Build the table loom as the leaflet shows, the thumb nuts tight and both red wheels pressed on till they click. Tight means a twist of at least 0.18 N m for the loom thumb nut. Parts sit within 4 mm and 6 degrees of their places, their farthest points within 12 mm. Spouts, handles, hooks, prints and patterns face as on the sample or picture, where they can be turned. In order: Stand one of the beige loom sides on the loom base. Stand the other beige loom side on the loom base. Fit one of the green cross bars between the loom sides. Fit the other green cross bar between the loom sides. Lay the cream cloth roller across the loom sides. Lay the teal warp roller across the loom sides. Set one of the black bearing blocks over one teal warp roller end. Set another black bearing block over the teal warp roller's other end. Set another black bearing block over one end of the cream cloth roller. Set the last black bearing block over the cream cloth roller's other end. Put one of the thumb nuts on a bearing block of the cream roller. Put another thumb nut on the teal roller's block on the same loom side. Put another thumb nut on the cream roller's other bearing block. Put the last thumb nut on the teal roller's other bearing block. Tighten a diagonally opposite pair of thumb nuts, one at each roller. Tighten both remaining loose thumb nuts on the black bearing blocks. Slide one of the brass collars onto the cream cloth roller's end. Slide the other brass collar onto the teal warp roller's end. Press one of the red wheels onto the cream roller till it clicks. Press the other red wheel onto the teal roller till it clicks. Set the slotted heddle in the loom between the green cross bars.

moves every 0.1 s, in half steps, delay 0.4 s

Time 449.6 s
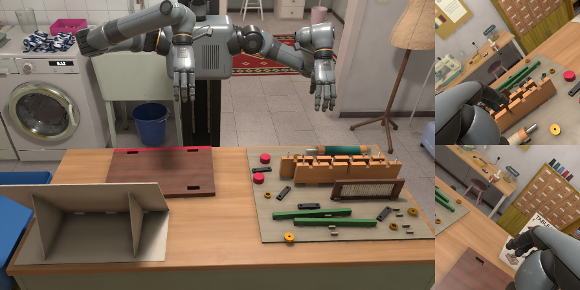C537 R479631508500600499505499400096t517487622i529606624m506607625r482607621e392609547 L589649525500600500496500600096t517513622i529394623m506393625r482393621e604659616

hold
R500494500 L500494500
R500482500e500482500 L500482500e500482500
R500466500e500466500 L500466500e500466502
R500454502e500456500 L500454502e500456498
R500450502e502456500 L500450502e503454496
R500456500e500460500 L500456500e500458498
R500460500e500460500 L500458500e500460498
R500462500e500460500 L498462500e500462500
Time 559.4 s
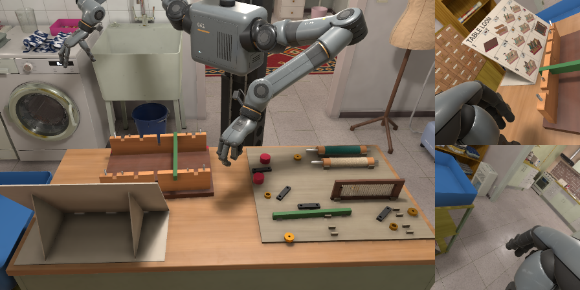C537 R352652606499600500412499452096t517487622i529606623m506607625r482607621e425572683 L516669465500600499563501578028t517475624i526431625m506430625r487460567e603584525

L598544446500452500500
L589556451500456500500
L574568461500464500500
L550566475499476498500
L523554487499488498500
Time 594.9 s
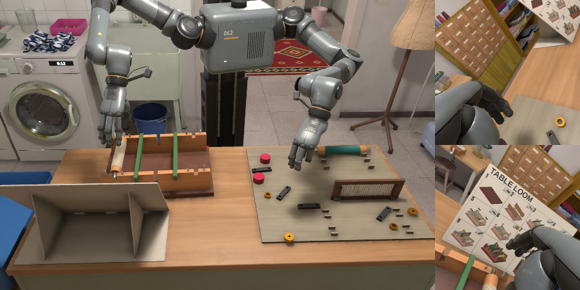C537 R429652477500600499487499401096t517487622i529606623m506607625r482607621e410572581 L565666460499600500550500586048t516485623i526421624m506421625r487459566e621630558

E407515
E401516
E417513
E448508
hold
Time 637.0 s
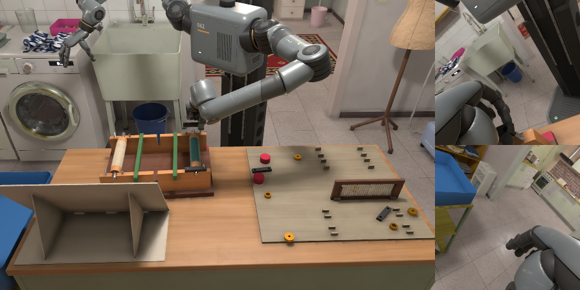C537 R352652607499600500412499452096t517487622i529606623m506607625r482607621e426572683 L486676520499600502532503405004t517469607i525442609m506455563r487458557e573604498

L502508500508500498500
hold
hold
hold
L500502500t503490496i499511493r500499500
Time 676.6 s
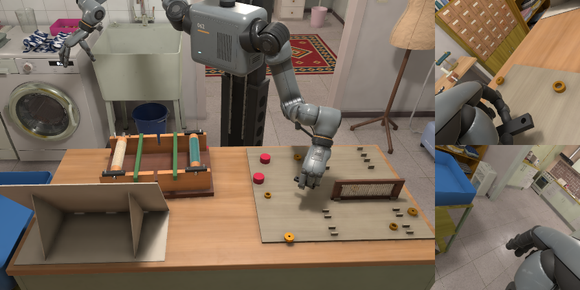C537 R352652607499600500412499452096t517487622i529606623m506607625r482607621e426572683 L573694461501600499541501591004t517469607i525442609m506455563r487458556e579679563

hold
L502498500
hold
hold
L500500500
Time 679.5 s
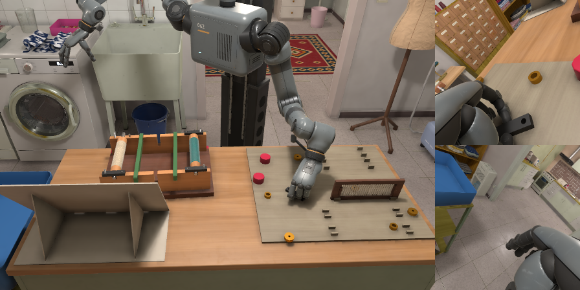C537 R352652607499600500412499452096t517487622i529606623m506607625r482607621e426572683 L569706461498600496548505587005t516469607i525441609m506455563r487458556e577681569

Lt501505500m500500506r500501505
Lt501503500m500499507r500500506
Lm500500506r500501506
Lm500500505r500501505
Lm500501504
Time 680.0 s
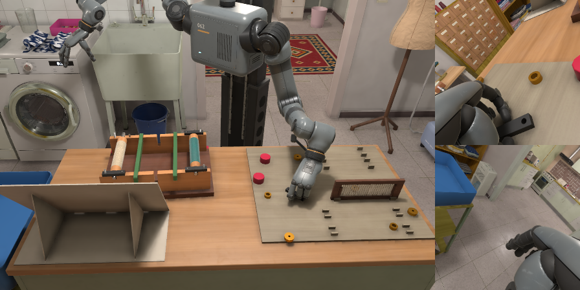C537 R352652607499600500412499452096t517487622i529606623m506607625r482607621e426572683 L569706461498600496548505587014t516475608i526434609m506456565r487459558e577681569

L500496502r500500502
hold
L500488500m500500501
L500476498
L506470492502504500500
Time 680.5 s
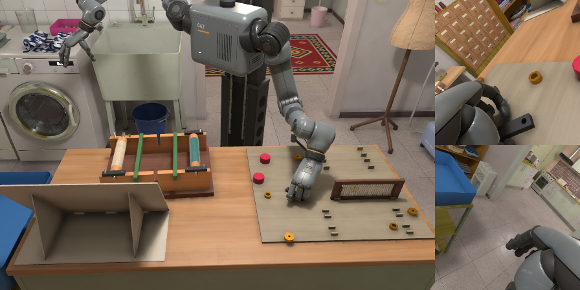C537 R352652607499600500412499452096t517487622i529606623m506607625r482607621e426572683 L569706462498600496548505587017t517477608i526431609m506456574r487460566e577681569

L519468485505508497500
L522478480507508496500
L517498484505506497500
L508508492501504498500
hold
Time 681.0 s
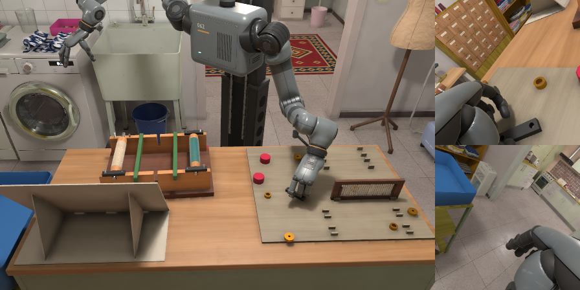C537 R352652607499600500412499452096t517487622i529606623m506607625r482607621e426572683 L570701461498600497550504586017t517477608i526431609m506456575r487460567e578680567

L500500502
hold
hold
L500514498500502502500
L498528499
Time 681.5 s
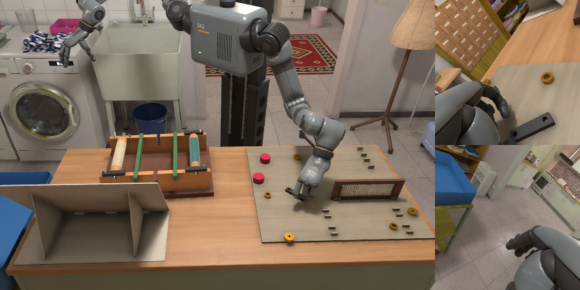C537 R352652607499600500412499452096t517487622i529606623m506607625r482607621e426572683 L573700458501600500554500584017t517477608i526431609m506456575r487460567e582678561

L498528499
L500522500
L500516500
L500510500
L502504500
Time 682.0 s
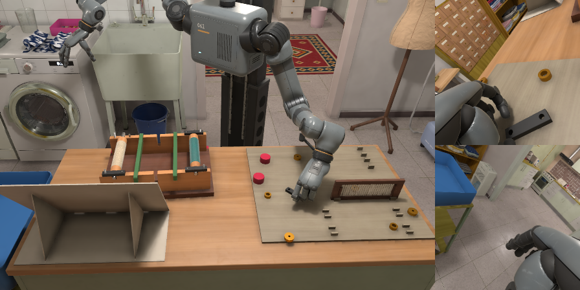C537 R352652607499600500412499452096t517487622i529606623m506607625r482607621e426572683 L573704458500600500555500584017t517477608i526430609m506456575r487460567e582678562

hold
hold
Lt500495500i499505500
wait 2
L500502500i499505500
Li499505500
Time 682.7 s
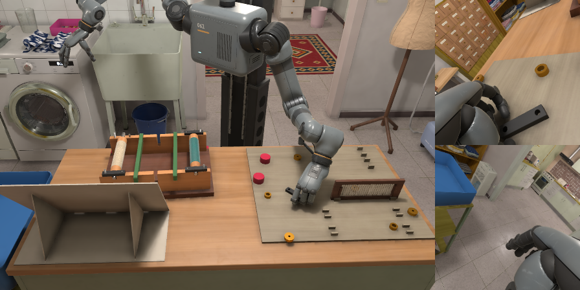C537 R352652607499600500412499452096t517487622i529606623m506607625r482607621e426572683 L573706458500600500555500584017t517477608i526431609m506456575r487460567e581678562

Lt500499500
Lt500498500i499505500
L500502500t500497500i499505500
Lt500499500i500500501
Lt501497499i500502498m500500499r500500499
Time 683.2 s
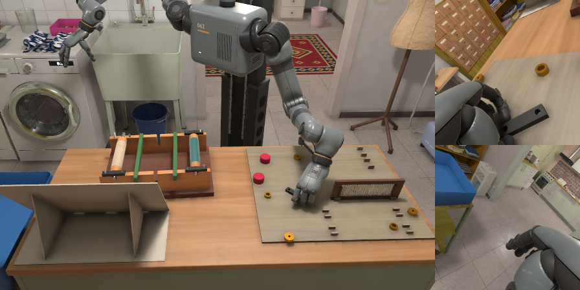C537 R352652607499600500412499452096t517487622i529606623m506607625r482607621e426572683 L573706458500600500554500584008t517472607i525438609m506456575r487460567e581678562

Lt501493497i499506496m500500497r500500497
Lt501490496i499509495
Lm500500497r500500497
Lt502490497i499510495m500500497r500500497
Lm500500497r500500497
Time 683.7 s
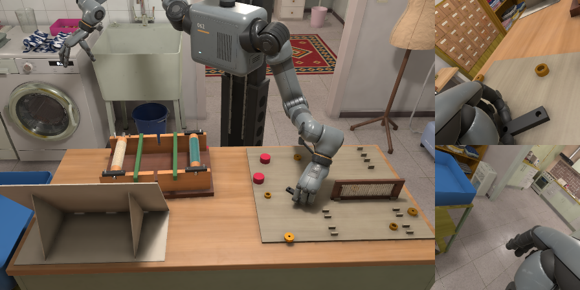C537 R352652607499600500412499452096t517487622i529606623m506607625r482607621e426572683 L573706458500600500554500584005t517470607i525441609m506456575r487460567e581678562

Lm500500497r500500497
Lt502490496m500500497r500500497
L500490500
L500468500m500500497r500499497
L500452500
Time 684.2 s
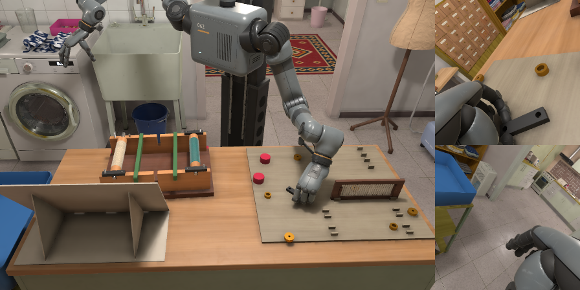C537 R352652607499600500412499452096t517487622i529606623m506607625r482607621e426572683 L573707458500600500554500584004t517469607i525442609m506456570r487460562e581678562

L500452500
L500466500i499511494m500499498r500499499
L500484500
hold
hold
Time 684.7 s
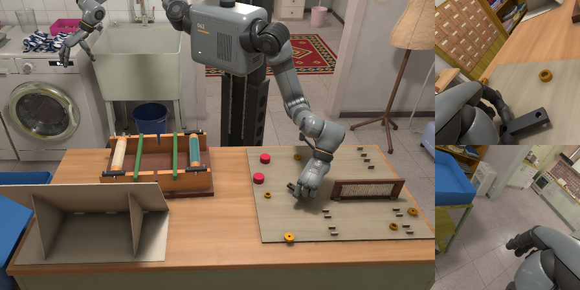C537 R352652607499600500412499452096t517487622i529606623m506607625r482607621e426572683 L573701458500600500554500584004t516469607i525442609m506456566r487459557e582678561

B500500499
B500500489
B500500472
R499500502 B500500458
L496498501 B500500458
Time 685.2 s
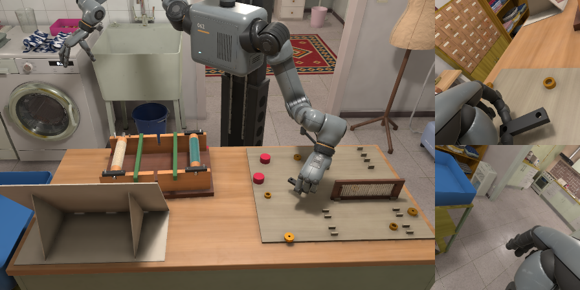C537 R352652607499600500412499452096t517487622i529606623m506607625r482607621e426572683 L573696458500600500554500584004t516469607i525442609m506455564r486458557e583677560

R499500504 B500500473
R502500499
L506502498
R502498493
hold
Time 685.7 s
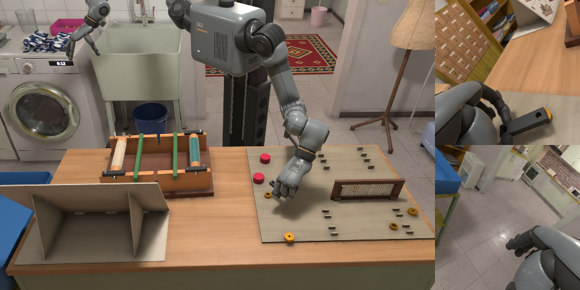C537 R352652626499600500407499463096t517487622i529606623m506607625r482607621e433572692 L554696453500600500564500577004t516469607i525442609m506455564r486458557e577677554

hold
hold
R501500502
hold
hold
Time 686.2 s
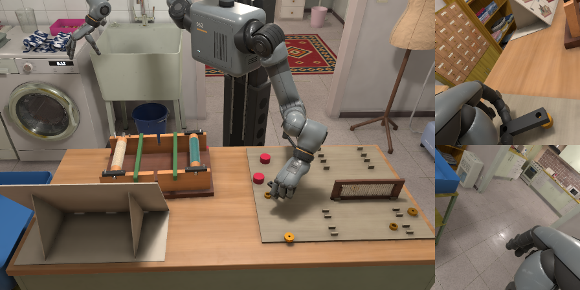C537 R352652626499600500407499463096t517487622i529606623m506607625r482607621e434572693 L554696452500600500564500577004t516469607i525442609m506455564r486458557e576677553

hold
L487482505500506500500
L471462513500512500500
L443454524500524500500
L416454534500534500500
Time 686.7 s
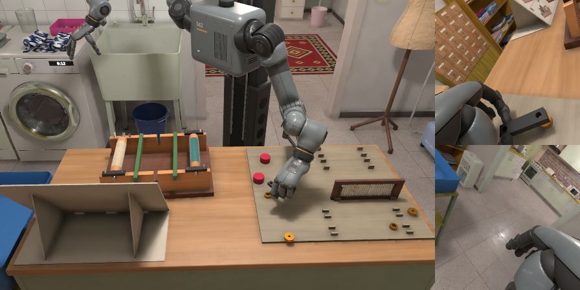C537 R352652626499600500407499463096t517487622i529606623m506607625r482607621e434572693 L554696453500600500564500577004t516469607i525442609m506455564r486458557e576677553

L401456539501540502500
L396464541501544502500
L393468540501544502500
L394472542503544501500e474498460
L394474542503544501500e467498459
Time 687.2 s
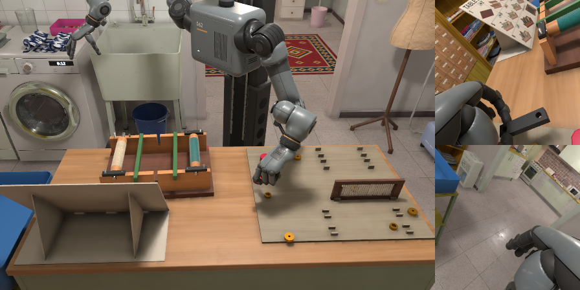C537 R352652626499600500407499463096t517487622i529606623m506607625r482607621e434572693 L539686459500600500579500562004t516469607i525442609m506455564r486458557e577676550

L392476543501544502500e466496455
L392478543501546502500e463494454
R499500498 L394480542501546502500t503490496m500500499r500499500e462488450
R500500500 L391480541501544502500e473476440
L390482543501544502500e464474439
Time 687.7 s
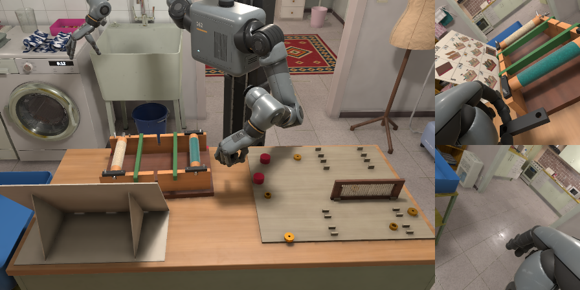C537 R352652626499600500407499463096t517487622i529606623m506607625r482607621e434572693 L510678470500600501597500524004t516469607i525442609m506455564r486458557e571676540

L392484543501544502500
L390486543501544502500
L388488544501546504500
L390488543501546504500
L391490545501544502500
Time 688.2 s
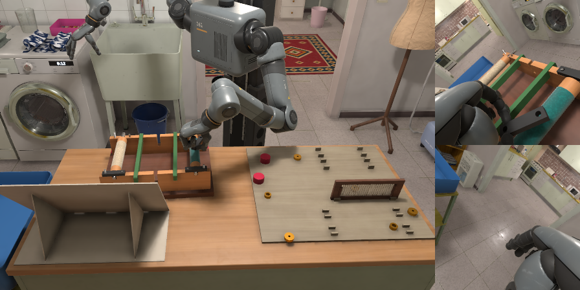C537 R352652626499600500407499463096t517487622i529606623m506607625r482607621e434572693 L480673482500600501598500481004t517469607i525442609m506455563r486457557e562671525

L391492545501544502500e416456463
L390494543501544502500e411450469
L390496543501544502500e396452486
L389500546501546504500
L391506545501546504500
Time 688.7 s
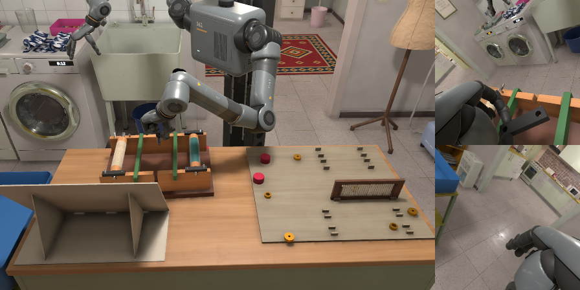C537 R352652626499600500407499463096t517487622i529606623m506607625r482607621e434572693 L450670495500600502581501441004t517469607i525442609m506455563r486457557e539664513

L398514542499540503500
L412520538499536503500
L439526525501524502500
L467526515501512502500
R501498497 L489518504e491490504
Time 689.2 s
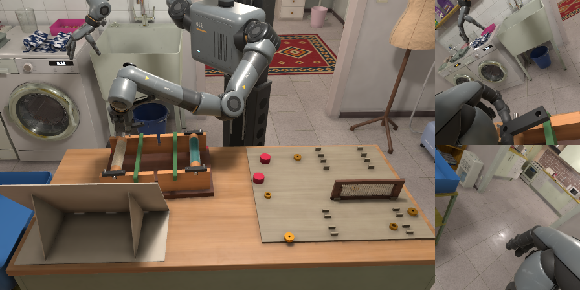C537 R352652626499600500407499463096t517487622i529606623m506607625r482607621e434572693 L420671507501600503549502413004t517469607i525442609m506455563r486457557e511649510

R503498497
hold
L500500500501500502500
R499500503
hold
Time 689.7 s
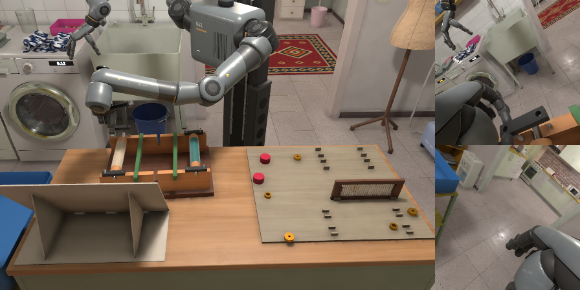C537 R352652626499600500407499463096t517487622i529606623m506607625r482607621e434572693 L408676511501600503534503406004t517469607i525442609m506455563r486457557e495638515

L500500500500502500500
L501506502502504499500
L501510504504506500500
L501508502e497494497
hold
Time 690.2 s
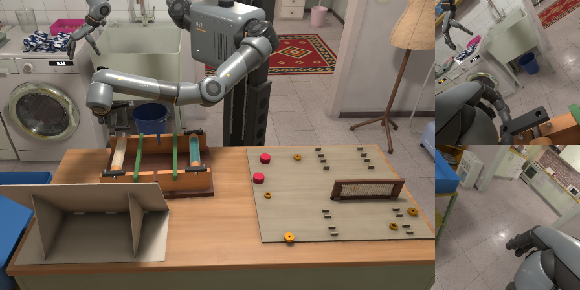C537 R352652626499600500407499463096t517487622i529606623m506607625r482607621e434572693 L408676511500600503534503406004t517469607i525442609m506455563r486457557e495638515

hold
hold
hold
hold
L501500497
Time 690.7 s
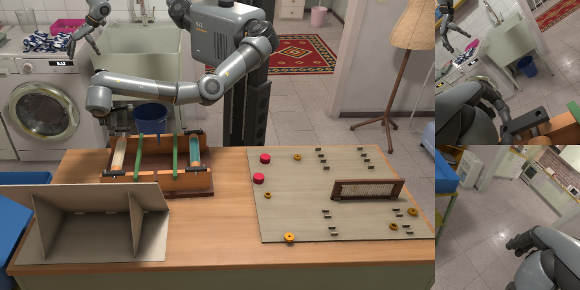C537 R352652626499600500407499463096t517487622i529606623m506607625r482607621e434572693 L408678512500600505531505405004t517469607i525442609m506455563r486457557e494637515

hold
L502500499
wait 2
L500500500500502500500
L500502500
L503504501501500497500
L503504501
L500504500500500500500
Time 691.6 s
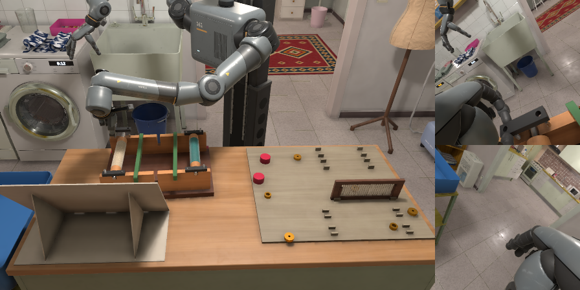C537 R352652626499600500407499463096t517487622i529606623m506607625r482607621e434572693 L408678511500600505531505405004t517469607i525442609m506455563r486457557e494637515

L500506500
L500508500e502496495
L500510500e504494492
L502508499e504496494
L500510500e500500500
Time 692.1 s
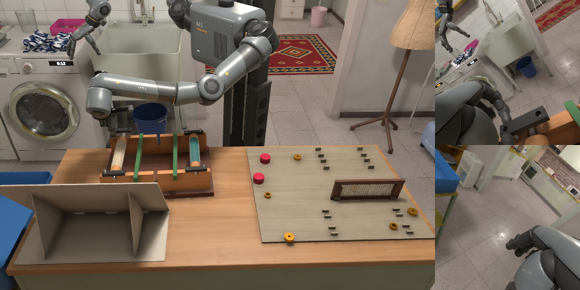C537 R352652626499600500407499463096t517487622i529606623m506607625r482607621e434572693 L409679511501600506531505405004t517469607i525442609m506455563r486457557e494637515

L500510500e499502503
L501510502e500502500
L501508502
L502508499
L502510499
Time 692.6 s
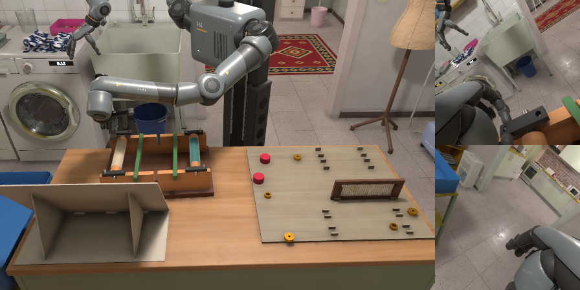C537 R352652626499600500407499463096t517487622i529606623m506607625r482607621e434572693 L409682511501600506531505405004t517469607i525442609m506455563r486457557e494636515

L500510500
L500508500t503491497i499511493
L500504500
L500504500
hold
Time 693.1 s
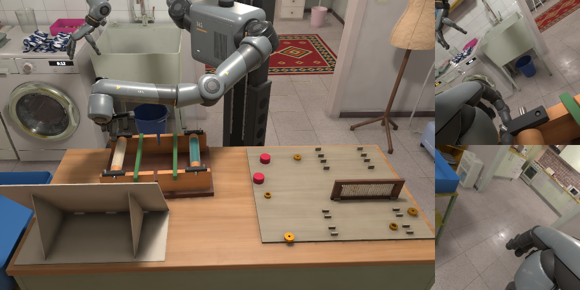C537 R352652626499600500407499463096t517487622i529606623m506607625r482607621e434572693 L409685512501600506531505405004t517469607i525442609m506455563r486457557e495637515

hold
Lt501495499i499506497
Lt499500500i500501500
Lt500501500i500499500
Lt500502500i500498500
Lt500502500i500497500
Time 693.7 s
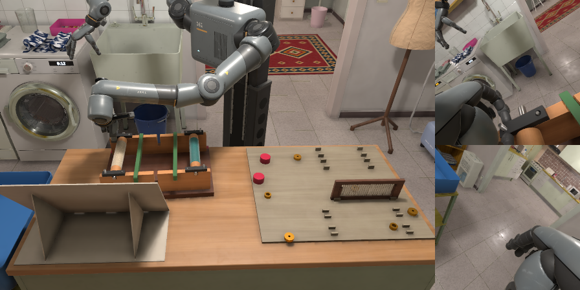C537 R352652626499600500407499463096t517487622i529606623m506607625r482607621e434572693 L409685512501600506531505405004t518469607i525442609m506455563r486457557e494637515

Lt500503500i500497500
Lt500508501i501490500m500501504r500502504
Lt500512501i501486500m500502507r500503506
Lt500509501m500501508r500503507
Lt500504500m500500507r500501506
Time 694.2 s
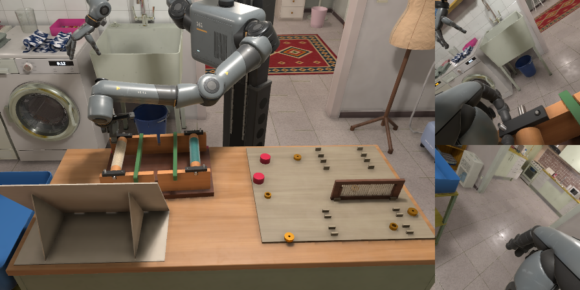C537 R352652626499600500407499463096t517487622i529606623m506607625r482607621e434572693 L409685511501600506531505405008t517472607i525440609m506455563r486457557e494637515

Lm500500505r500500504
hold
L500498500m500500502
Lr500500501
L500496500
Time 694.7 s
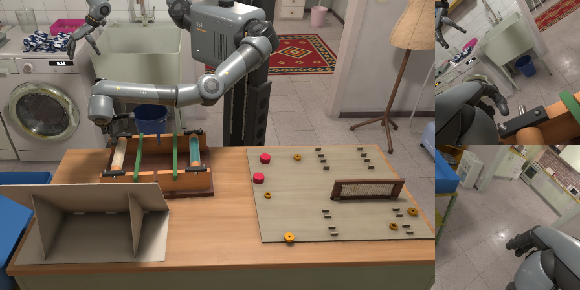C537 R352652626499600500407499463096t517487622i529606623m506607625r482607621e434572693 L409685512501600506531505405025t517482608i527425609m506456572r487460565e494637515

L500494500
L504486499
L509470495500498500500
L527462481500492500500
L555462464500486500500
L579470449500480500500
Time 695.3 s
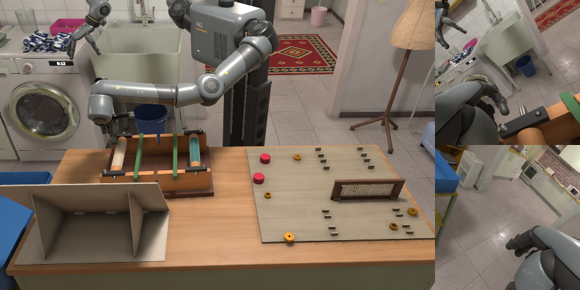C537 R352652626499600500407499463096t517487622i529606623m506607625r482607621e434572693 L409685512501600506531505405025t517482608i527425609m506456575r487460567e494637515

R503498497 L594476437500476500500
L599484435499474498500
L598488435499472498500
R499500503 L595492439499474498500
L596494438499474498500
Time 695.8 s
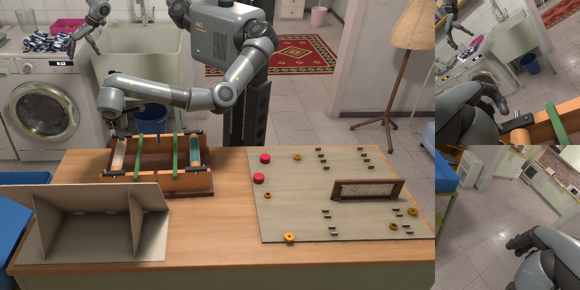C537 R352652626500600500407499463096t517487622i529606623m506607625r482607621e434572693 L419676505500600505540505409025t517482608i527425609m506456575r487460567e508642507

L598496436499474498500
L599498435499474498500
L598502436499474498500
L598504435499474498500
L598504436499474498500
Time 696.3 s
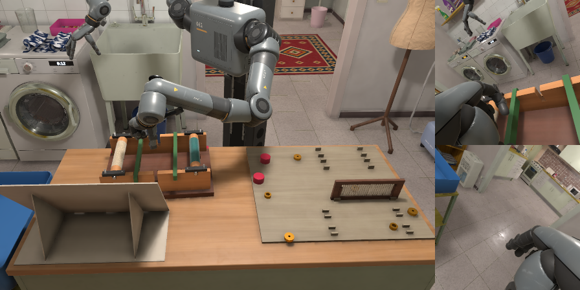C537 R352652626500600500407499463096t517487622i529606623m506607625r482607621e434572693 L447673487499600504562503422025t517482608i527425609m506456575r487460567e535648501

L598504437499474498500
L598506437499474498500
L596510438499474498500
L596512436499472498500e557484515
L598512435499472498500
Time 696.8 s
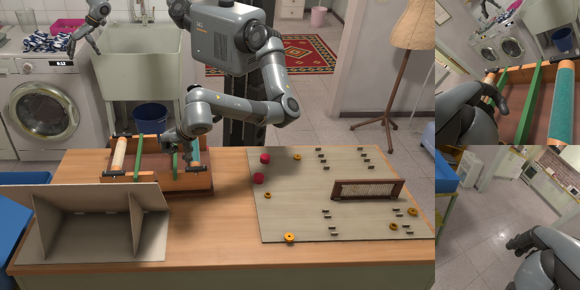C537 R352652626499600500407499463096t517487622i529606623m506607625r482607621e434572693 L471673471499600503578502438025t517482608i527425609m506456575r487460567e558648502

L598514435499474498500
L596516438497474499500
L596518438497474499500
L596520438499474498500
L594524439499474498500
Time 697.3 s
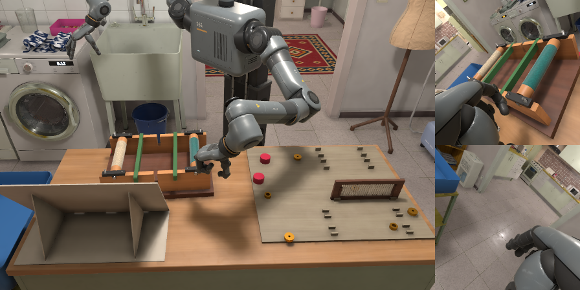C537 R352652626499600500407499463096t517487622i529606623m506607625r482607621e434572693 L501675451500600502593501463025t517482608i527425609m506456575r487460567e574645507

L594528437497474499500
L593534439497474499500
L591540440499476498500
L582548446499478498500
L568556453497480499500
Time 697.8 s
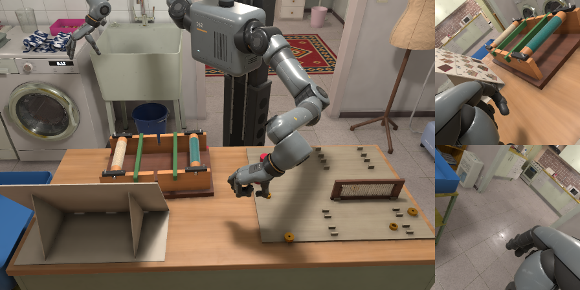C537 R352652626499600500407499463096t517487622i529606623m506607625r482607621e434572693 L528681434500600501599500487025t517482608i527425609m506456575r487460567e581642509

L549558465497486497500
L525548482499492498500
L508530493
L501512497
R501500502
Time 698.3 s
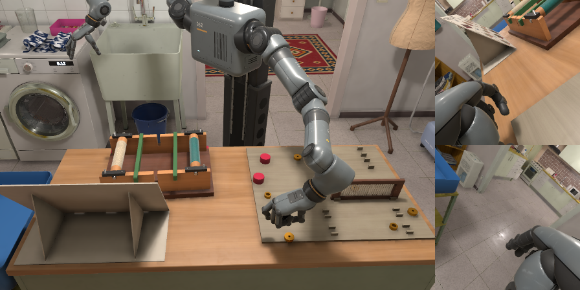C537 R352652626499600500407499463096t517487622i529606623m506607625r482607621e434572693 L552692418500600500600500510025t517482608i527425609m506456575r487460567e576640505

hold
L498500501
hold
hold
L501514502
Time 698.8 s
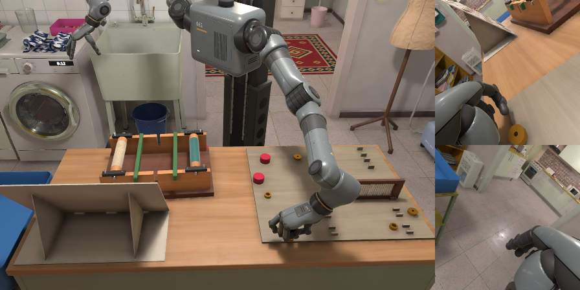C537 R352652626499600500407499463096t517487622i529606623m506607625r482607621e434572693 L555700416501600500599499513025t517482608i527425609m506456575r487460567e571639502

L501526504497500499500
L501528502
L501524502500500500500
L500518500
L500510500
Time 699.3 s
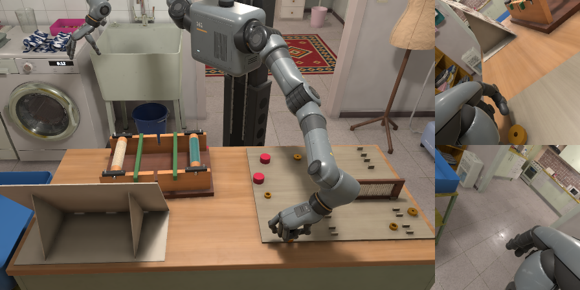C537 R352652626499600500407499463096t517487622i529606623m506607625r482607621e434572693 L555701416501600500599499513025t517482608i527425609m506456575r487460567e571639502

L500504500
hold
hold
hold
hold
